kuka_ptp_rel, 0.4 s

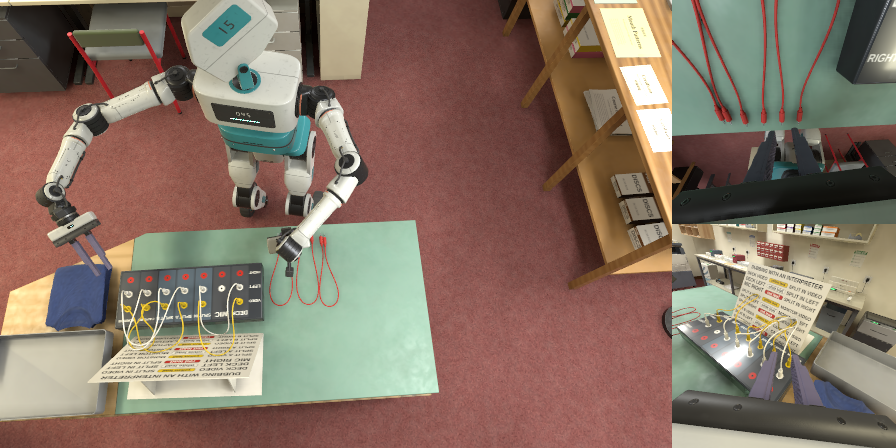R joints 87 56 -75 63 -57 53 -47, 699 -322 198, 64 59 -49, 68 -73 -1, 26. L joints 106 29 -117 67 -46 97 51, 459 191 71, -47 -17 -87, 34 -94 0, 29. Torso joints 355. Base. Camera 962 401 1507, -37 -3 -93, -15 99 2

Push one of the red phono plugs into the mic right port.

R: PTP_REL {A1 -0.04, A2 0.07, A3 -0.01, A4 0.15, A5 -0.01, A6 -0.08, A7 0.03}
L: PTP_REL {A1 -4.50, A2 -3.50, A3 -1.43, A4 -2.81, A5 -2.88, A6 -1.52, A7 -8.06}
